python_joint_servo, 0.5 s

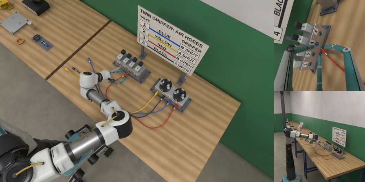R joints 81 20 -118 104 22 -84 -60, 682 -24 941, 77 -18 -61, -60 15 -79, 44, tips 0 -28 200, 25 14 200, -24 14 200. Torso joints 432. Camera 319 -464 1998, 29 25 -92, 67 -74 1
arm.servo_j([1.416, 0.349, -2.054, 1.818, 0.375, -1.458, -1.051])
arm.gripper.move(0.044)
arm.move_thumb(0.000, -0.028, 0.200)
arm.move_index(0.025, 0.014, 0.200)
arm.move_middle(-0.024, 0.014, 0.200)
torso.move(0.432)

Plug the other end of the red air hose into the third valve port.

arm.servo_j([1.387, 0.308, -2.049, 1.795, 0.392, -1.521, -1.012])
arm.move_index(0.024, 0.014, 0.199)
arm.move_middle(-0.024, 0.014, 0.199)
